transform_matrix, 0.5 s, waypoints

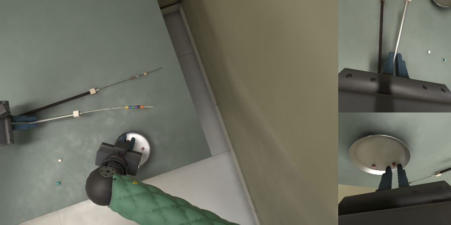R 648 275 785, 50 -1 -87, 1 100 0, 15. L 632 546 823, 20 -45 -87, -91 -41 0, 7. Camera 688 167 1677, 8 1 -100, 25 -97 1
right matrix: -0.867 0.014 0.498 0.648 0.010 1.000 -0.010 0.275 -0.498 -0.004 -0.867 0.785; gripper: 0.015
left matrix: 0.363 -0.910 0.201 0.632 -0.792 -0.415 -0.448 0.546 0.490 0.004 -0.872 0.823; gripper: 0.007

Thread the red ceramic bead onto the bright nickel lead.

right matrix: -0.867 0.020 0.498 0.648 0.016 1.000 -0.013 0.275 -0.498 -0.003 -0.867 0.780; gripper: 0.010
left matrix: 0.363 -0.910 0.201 0.632 -0.791 -0.415 -0.449 0.546 0.492 0.004 -0.871 0.824; gripper: 0.000
